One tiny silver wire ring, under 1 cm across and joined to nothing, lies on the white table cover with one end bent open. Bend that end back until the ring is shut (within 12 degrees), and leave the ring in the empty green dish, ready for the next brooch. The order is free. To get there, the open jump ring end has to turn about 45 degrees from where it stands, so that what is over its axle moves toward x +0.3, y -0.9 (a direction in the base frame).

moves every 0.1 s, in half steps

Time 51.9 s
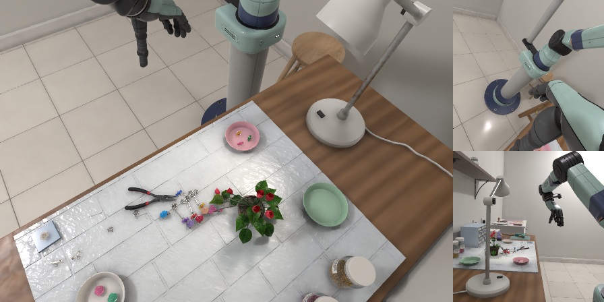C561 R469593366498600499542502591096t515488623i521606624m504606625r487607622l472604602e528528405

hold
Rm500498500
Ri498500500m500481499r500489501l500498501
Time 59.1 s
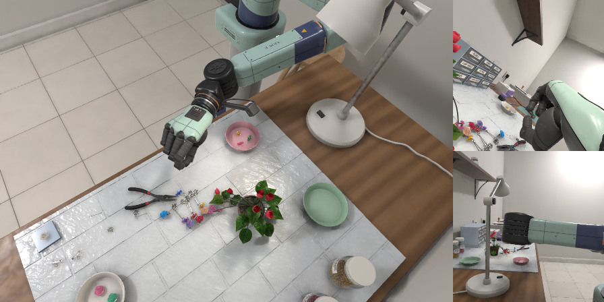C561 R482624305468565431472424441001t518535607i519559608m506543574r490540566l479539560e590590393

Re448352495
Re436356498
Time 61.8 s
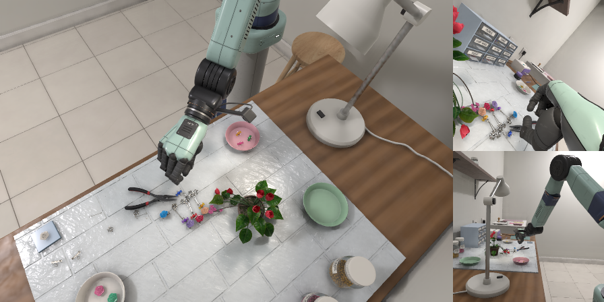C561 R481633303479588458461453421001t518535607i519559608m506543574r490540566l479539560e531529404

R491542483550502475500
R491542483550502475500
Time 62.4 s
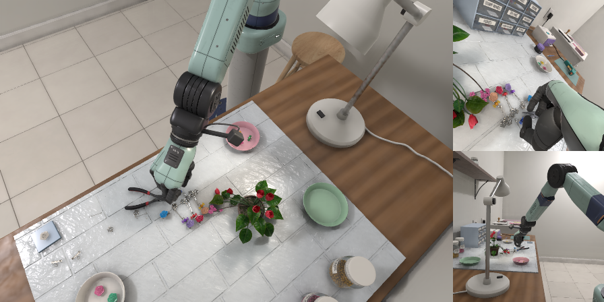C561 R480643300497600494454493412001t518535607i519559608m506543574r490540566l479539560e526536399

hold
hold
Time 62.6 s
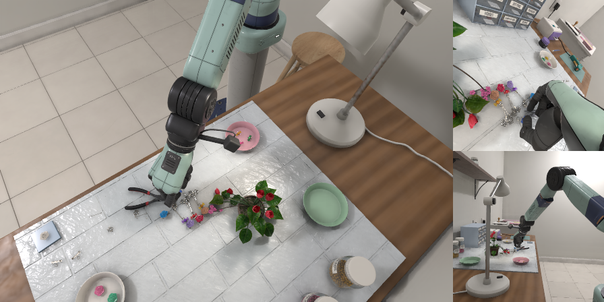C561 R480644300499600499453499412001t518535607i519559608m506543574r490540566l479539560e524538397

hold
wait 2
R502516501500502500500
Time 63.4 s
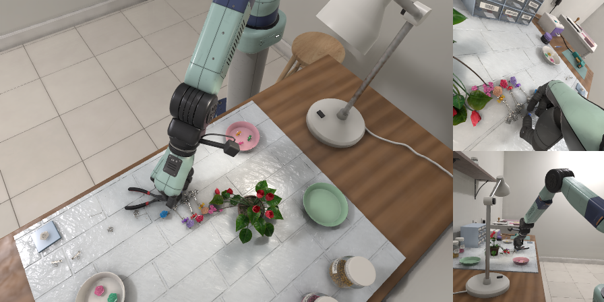C561 R480649300500600500452500412001t518535607i519559608m506543574r490540566l479539560e525541395

R500520500
R500514500
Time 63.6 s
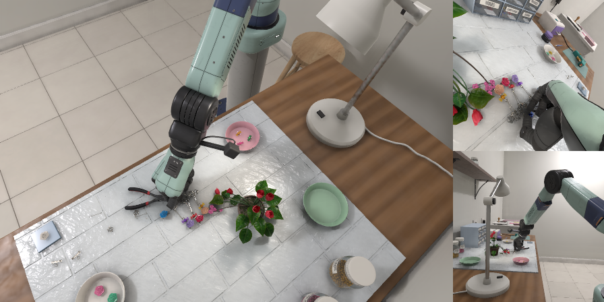C561 R480651300500600500452500412001t518535607i519559608m506543574r490540566l479539560e525542394

hold
R500506500
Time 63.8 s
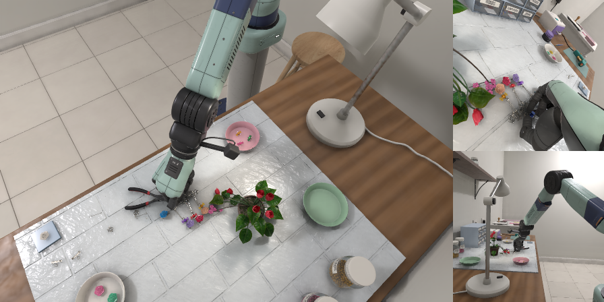C561 R480651300500600500452500412001t518535607i519558608m506543574r490540566l479539560e525542394

Ri499501500
hold
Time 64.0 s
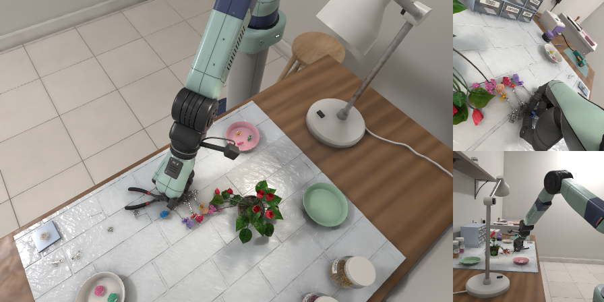C561 R480652300500600500452500412001t518535607i519558607m506543574r490540566l479539560e525542394

hold
hold
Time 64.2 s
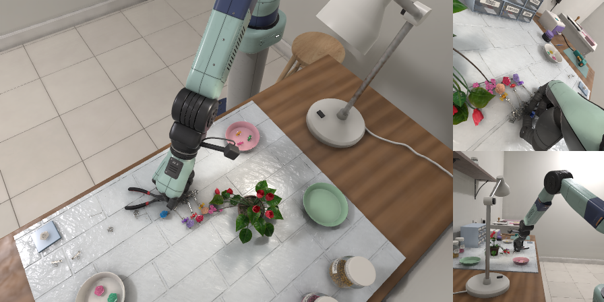C561 R480652300500600500452500412001t518535607i518558607m506543574r490540566l479539560e525542394

hold
R500502500
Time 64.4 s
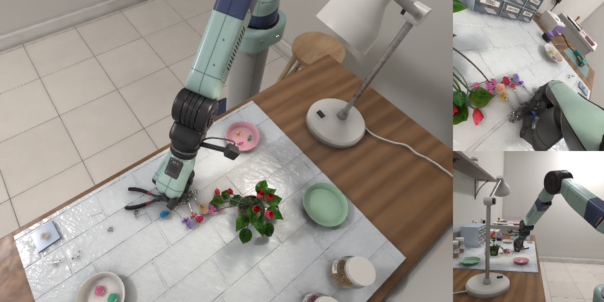C561 R480652300500600500452500412001t518535607i518559607m506543574r490540566l479539560e525542394

hold
hold
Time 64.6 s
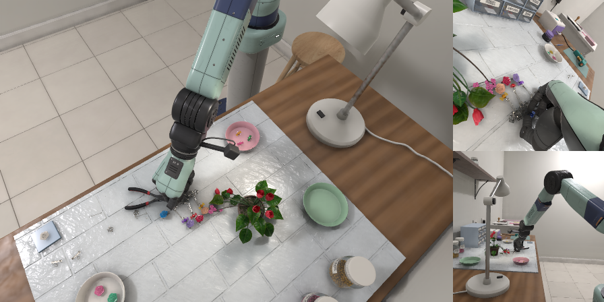C561 R480652300500600500452500412001t518535607i518559607m506543574r490540566l479539560e525542394

R500500500501508498500
R500498500501516498500
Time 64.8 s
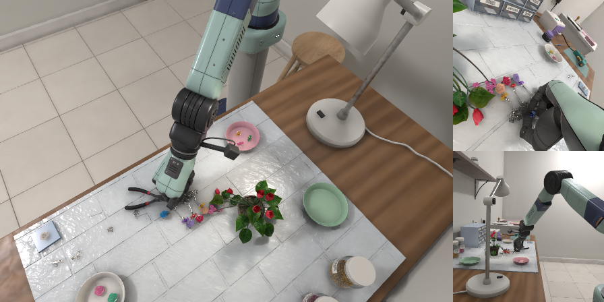C561 R480652300500600500451500413001t518535607i518559608m506543574r490540566l479539560e525542394

R500500500501522498500
R497502500500524500500i500501501
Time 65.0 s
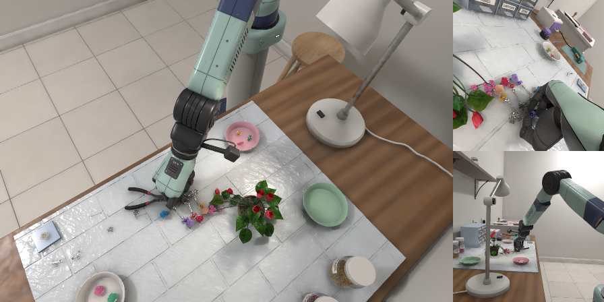C561 R480652300500600500447500415001t518535607i518559608m506543574r490540566l479539560e528543393

R498504499
R498506499i500500501
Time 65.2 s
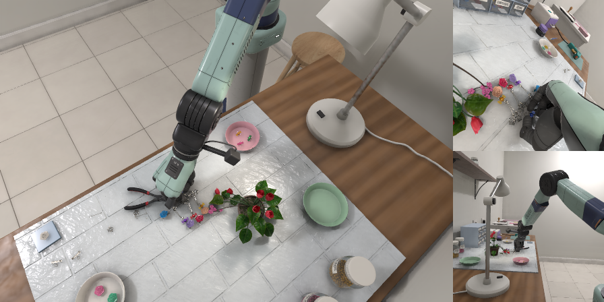C561 R480652300500600500442500419001t518535607i518559608m506543574r490540566l479539560e532544392

hold
hold
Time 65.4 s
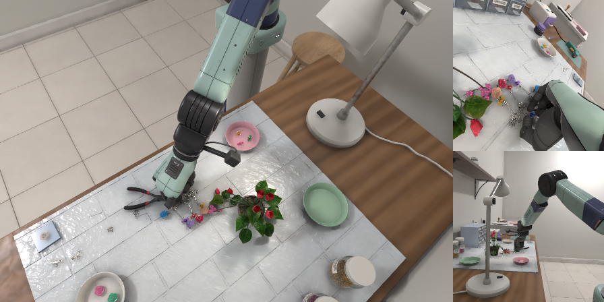C561 R480652300500600499441500420001t518535607i519558608m506543574r490540566l479539560e533545392

hold
Ri499502501
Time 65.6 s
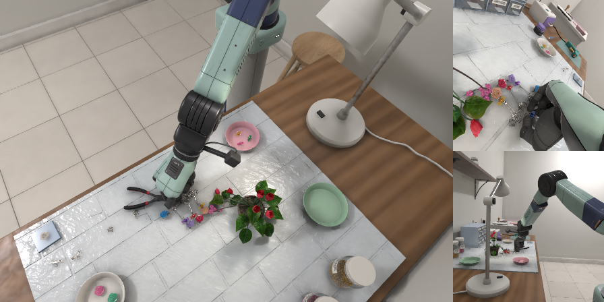C561 R480652300500600499440499420001t518535607i518558608m506543574r490540566l479539560e533545391

hold
hold
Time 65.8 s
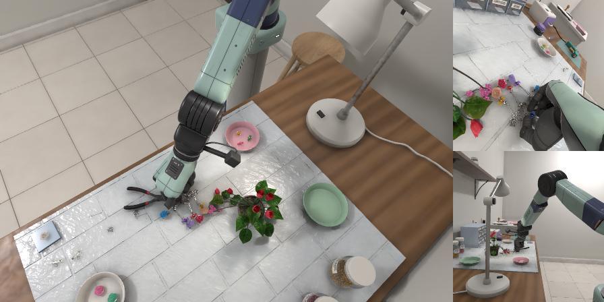C561 R480652300500600499440499420001t518535607i518558608m506543574r490540566l479539560e533545391

hold
hold
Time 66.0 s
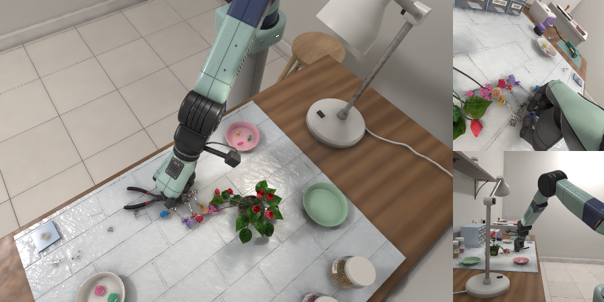C561 R480652300500600499440499420001t518535607i518558608m506543574r490540566l479539560e533545391

hold
Rt500500499
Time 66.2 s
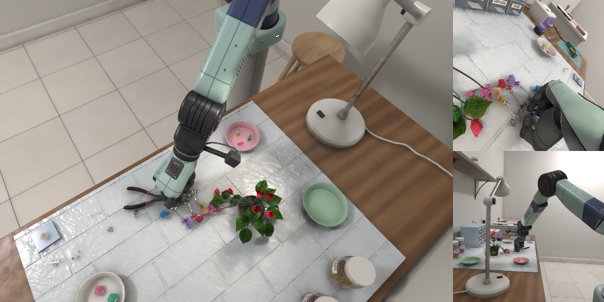C561 R480652300500600499440500420001t518535607i518558608m506543574r490540566l479539560e533545391

R499504502502498501500
R499500502502490501500
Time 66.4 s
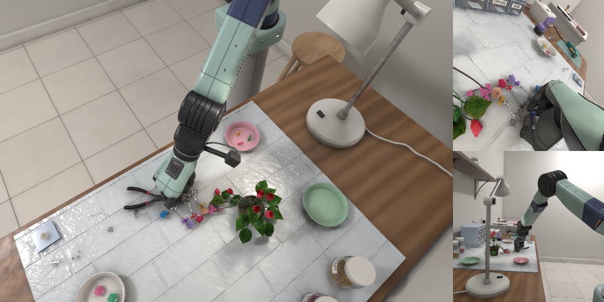C561 R480652300500600500441499419001t517535606i518558608m506543574r490540566l479539560e533545391

R499498502500482500500
R499496502501484498500i499502501
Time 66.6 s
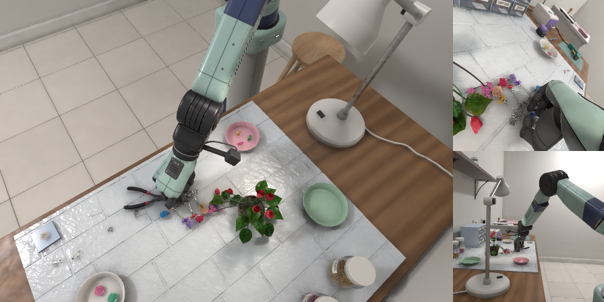C561 R480652300500600500445500417001t517535606i518559608m506543574r490540566l479539560e531544392

hold
hold
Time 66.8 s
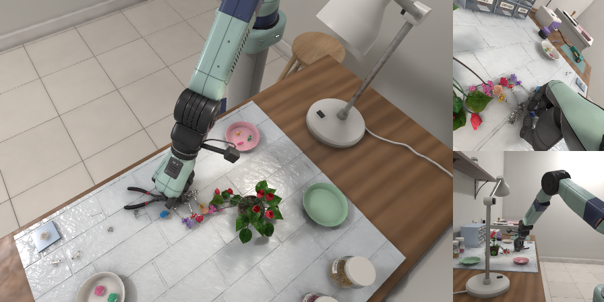C561 R480651300500600500447500415001t517535606i518560609m506543574r490540566l479539560e528543393

R501500498500498500500t500500501
Ri500500499
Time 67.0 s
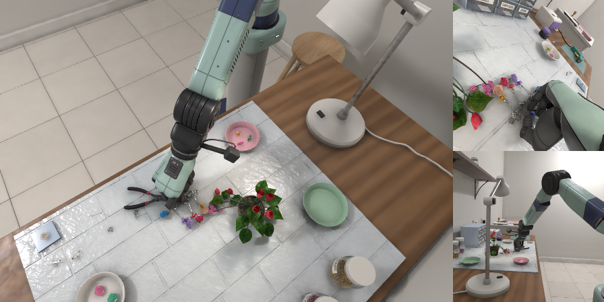C561 R480651300500600500447500415002t517535606i518560609m506543574r490540566l479539560e528543393

R500500500t500504500i501494499
Rt500504500
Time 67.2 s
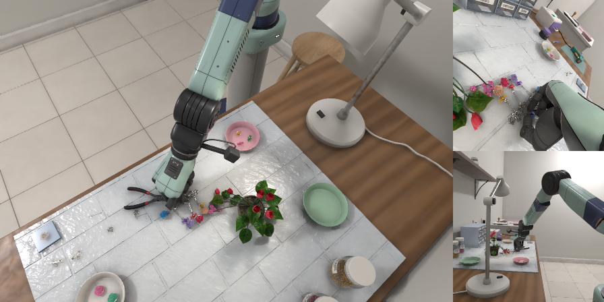C561 R480651300500600500447500415000t517537606i519557608m506543574r490540566l479539560e528543393

Ri501495500
Ri500495500
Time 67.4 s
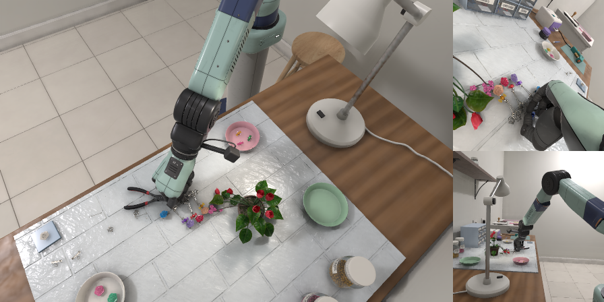C561 R480651300500600500447500415000t518539607i519554608m506543574r490540566l479539560e528543393

Rt500501500
Rt500503500
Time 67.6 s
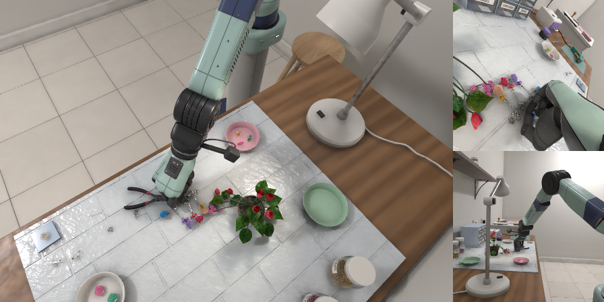C561 R480651300500600500447500415000t518539607i519552608m506543574r490540566l479539560e528543393

Rt500500499i500499499
Rt501502498i501497498m500500499r500500499l500500499
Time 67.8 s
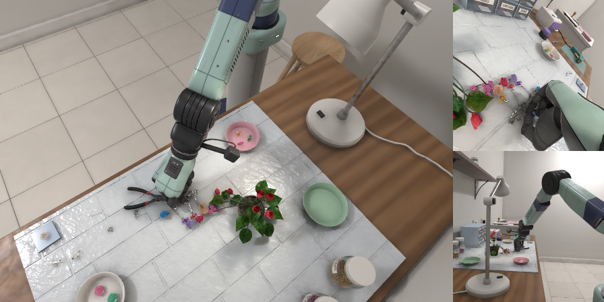C561 R480651300500600500447500415000t517539606i519552608m506543574r490540566l479539560e528543393

Rt501503497i501496497m500500497r500500497l500500497
Rt500504498i501495497m500500497
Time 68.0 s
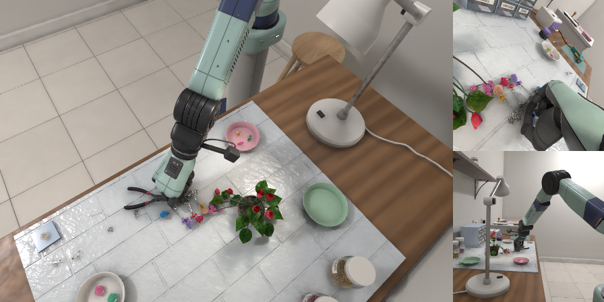C561 R480651300500600500447500415000t518540606i519551607m506543572r490540564l478539558e528543393

Rt500505498i501495497m500500497r500500497l501501497
R500496500i501494497m500500497r500500497
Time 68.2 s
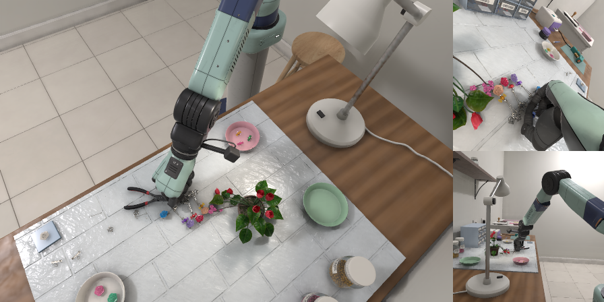C561 R480651300500600500447500415000t518540606i520551607m506543570r490540563l479540556e528543393

R500492500i501495498m500500497r500500497l501501498
R500486500t500502499i500497499m500500497r500500497l500500498
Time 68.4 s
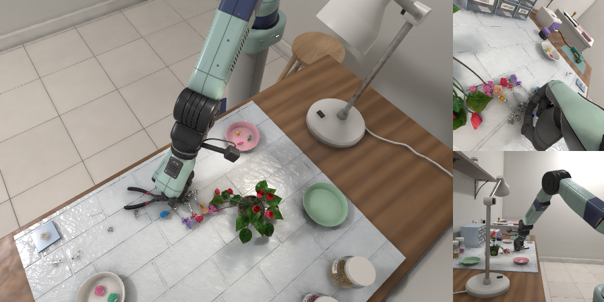C561 R480651300500600500447500415000t518540606i520551608m506543568r490540561l479540555e528543393

R500480500t500503499m500500497r500501498l500500498
R500474500i500497498m500501498
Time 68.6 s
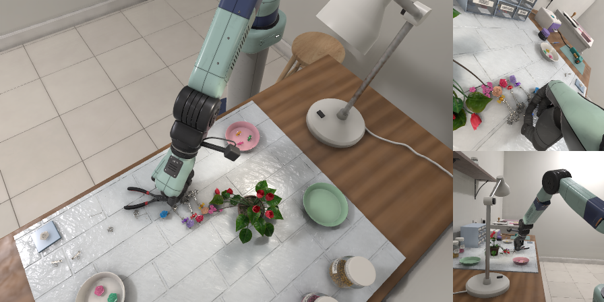C561 R480649300500600500447500415000t517539606i519551608m507544566r490541559l479540554e528542394

R500470500
R500476500
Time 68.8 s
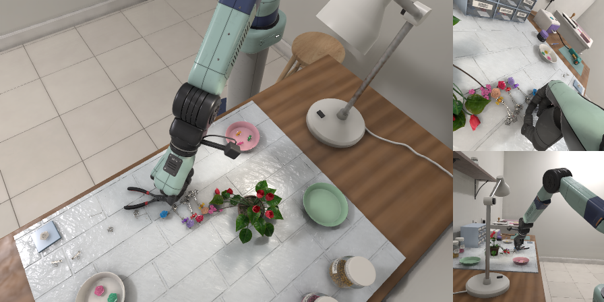C561 R480647300500600500447500415000t517539606i519551608m507544566r490541559l479540553e528541394

hold
hold
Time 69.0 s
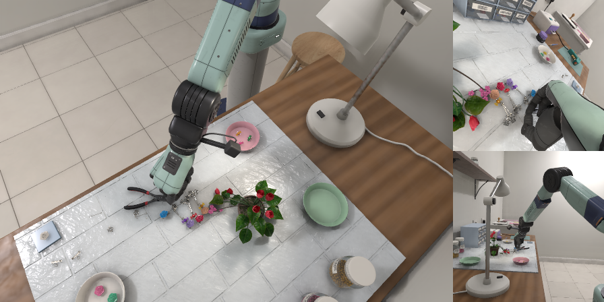C561 R480646300500600500447500415000t517539606i519551608m507544566r490541559l479540553e528540395

Rm500500501
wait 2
R523498516500496500500
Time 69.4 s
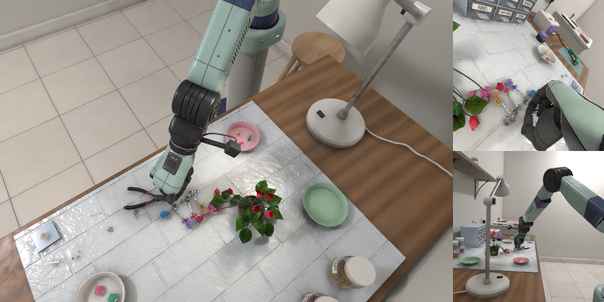C561 R480646300500600500447500415000t517540606i519551608m507544567r490541559l479540553e528540395

R550496534500492500500
R585492554500486500500
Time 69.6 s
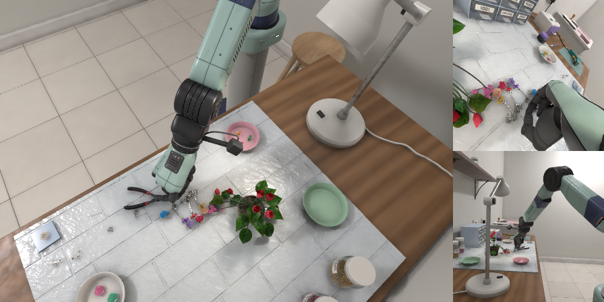C561 R482646302500600500448500414000t517540606i519551608m507544567r490541559l479540553e529538396

R609490568500482500500
R627492574500480500500
